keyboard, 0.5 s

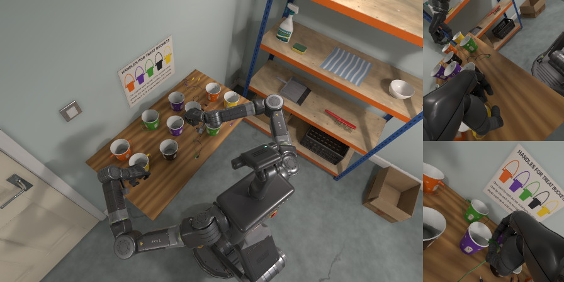R -58 1140 814, -26 95 17, -80 -31 51, 0, tips 18 35 107, 19 54 109, 7 45 63, -10 42 57, -22 42 51. L -282 1181 460, 4 100 -4, -78 0 -63, 12, tips 17 -28 107, 18 -66 107, 6 -43 74, -10 -40 66, -21 -38 59. Base. Camera 2143, 6 85 52, 100 -7 0

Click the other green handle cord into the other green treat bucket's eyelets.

R> d1 r12
